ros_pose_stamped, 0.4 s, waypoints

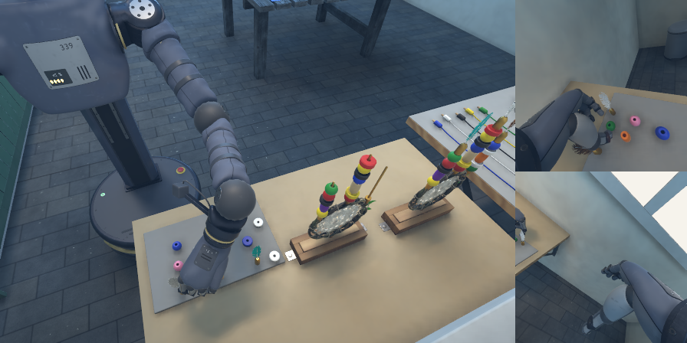R 540 -220 1035, 0 0 -100, 100 0 0, 96, tips 15 -12 123, 21 106 124, 4 106 125, -13 107 122, -28 104 102. L 684 142 776, -15 -14 -98, -68 74 0, 19, tips 15 -23 125, 16 -71 126, 6 -43 74, -10 -40 66, -21 -39 60. Base. Camera 907 179 1362, -57 27 -77, 41 91 2
right_pose: {position: {x: 0.5399, y: -0.2200, z: 1.0346}, orientation: {x: -0.707, y: -0.707, z: 0.000, w: 0.000}}
right_gripper: {position: 0.0960}
right_thumb: {thumb_x: 0.0149, thumb_y: -0.0121, thumb_z: 0.1231}
right_index: {index_x: 0.0211, index_y: 0.1057, index_z: 0.1242}
right_middle: {middle_x: 0.0039, middle_y: 0.1063, middle_z: 0.1253}
right_ring: {ring_x: -0.0125, ring_y: 0.1067, ring_z: 0.1216}
right_little: {little_x: -0.0282, little_y: 0.1044, little_z: 0.1022}
left_pose: {position: {x: 0.6843, y: 0.1423, z: 0.7761}, orientation: {x: 0.361, y: -0.927, z: 0.036, w: 0.098}}
left_gripper: {position: 0.0191}
left_thumb: {thumb_x: 0.0154, thumb_y: -0.0228, thumb_z: 0.1245}
left_index: {index_x: 0.0156, index_y: -0.0706, index_z: 0.1257}
left_middle: {middle_x: 0.0062, middle_y: -0.0433, middle_z: 0.0738}
left_ring: {ring_x: -0.0095, ring_y: -0.0403, ring_z: 0.0663}
left_little: {little_x: -0.0211, little_y: -0.0390, little_z: 0.0595}
base: {forward: 0.0000, left: 0.0000, turn_left: 0.000}

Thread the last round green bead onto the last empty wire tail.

right_pose: {position: {x: 0.5399, y: -0.2199, z: 1.0347}, orientation: {x: -0.707, y: -0.707, z: 0.000, w: 0.000}}
right_thumb: {thumb_x: 0.0149, thumb_y: -0.0120, thumb_z: 0.1231}
left_pose: {position: {x: 0.6819, y: 0.1384, z: 0.7463}, orientation: {x: 0.361, y: -0.927, z: 0.036, w: 0.097}}
left_gripper: {position: 0.0171}
left_thumb: {thumb_x: 0.0154, thumb_y: -0.0254, thumb_z: 0.1245}
left_index: {index_x: 0.0155, index_y: -0.0680, index_z: 0.1257}
left_middle: {middle_x: 0.0058, middle_y: -0.0435, middle_z: 0.0731}
left_ring: {ring_x: -0.0096, ring_y: -0.0404, ring_z: 0.0655}
left_little: {little_x: -0.0209, little_y: -0.0389, little_z: 0.0595}
base: {forward: -0.0001, left: 0.0000, turn_left: 0.000}
